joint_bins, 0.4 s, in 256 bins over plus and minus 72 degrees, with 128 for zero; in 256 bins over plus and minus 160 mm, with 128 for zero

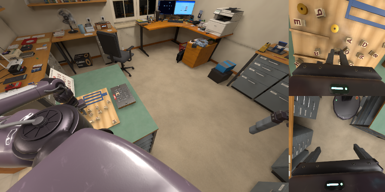R joints -16 139 43 121 -75 48 154, 387 -217 379, 0 0 -100, 0 100 0, 110. L joints 89 128 -112 104 -67 -5 -44, 142 593 54, 1 0 -100, 95 -32 1, 18. Torso joints 832. Base. Head 35 50. Camera 116 47 659, 52 37 -77, 57 -82 0

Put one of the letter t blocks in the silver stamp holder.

128 129 128 127 128 129 128 255 121 116 140 131 122 131 195 24 126 128 128 128 128 128
